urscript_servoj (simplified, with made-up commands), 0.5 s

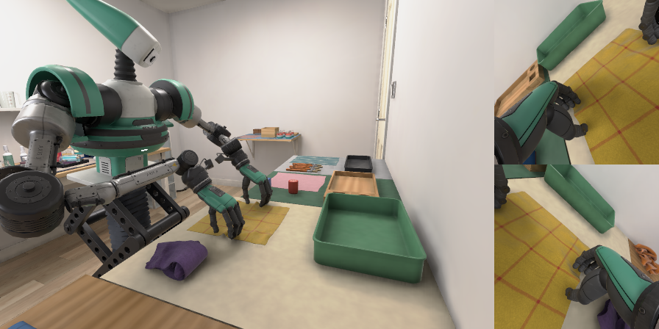R joints 48 41 -72 124 15 -83 72, 417 -56 15, 1 0 -100, 100 7 1, 43, tips 14 15 124, 21 73 125, 4 74 125, -13 74 122, -28 77 109. L joints 25 59 -46 130 22 -67 56, 418 168 15, 1 -2 -100, -99 12 -1, 43, tips 14 -15 124, 21 -73 126, 4 -73 125, -13 -73 122, -28 -74 109. Torso joints 236. Base. Camera 736 -624 352, -39 89 -22, 92 39 -4
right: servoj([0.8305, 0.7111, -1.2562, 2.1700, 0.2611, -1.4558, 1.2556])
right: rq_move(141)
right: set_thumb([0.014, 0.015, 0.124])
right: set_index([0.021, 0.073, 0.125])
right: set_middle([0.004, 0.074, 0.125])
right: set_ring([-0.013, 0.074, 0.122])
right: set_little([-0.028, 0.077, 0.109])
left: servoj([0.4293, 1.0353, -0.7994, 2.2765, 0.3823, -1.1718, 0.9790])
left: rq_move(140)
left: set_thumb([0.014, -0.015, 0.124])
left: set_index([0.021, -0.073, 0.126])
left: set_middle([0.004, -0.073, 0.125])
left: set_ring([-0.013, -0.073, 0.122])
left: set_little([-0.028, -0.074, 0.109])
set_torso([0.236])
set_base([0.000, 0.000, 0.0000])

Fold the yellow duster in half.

right: servoj([0.8263, 0.7115, -1.2608, 2.1635, 0.2519, -1.4475, 1.2579])
right: rq_move(183)
right: set_thumb([0.014, 0.022, 0.124])
right: set_index([0.021, 0.062, 0.126])
right: set_middle([0.004, 0.064, 0.125])
right: set_ring([-0.013, 0.064, 0.122])
right: set_little([-0.028, 0.068, 0.109])
left: servoj([0.4242, 1.0349, -0.8017, 2.2713, 0.3715, -1.1616, 0.9823])
left: rq_move(166)
left: set_thumb([0.015, -0.015, 0.124])
left: set_index([0.021, -0.061, 0.126])
left: set_middle([0.004, -0.063, 0.125])
left: set_ring([-0.013, -0.064, 0.122])
left: set_little([-0.028, -0.064, 0.109])
set_base([0.000, 0.000, 0.0001])
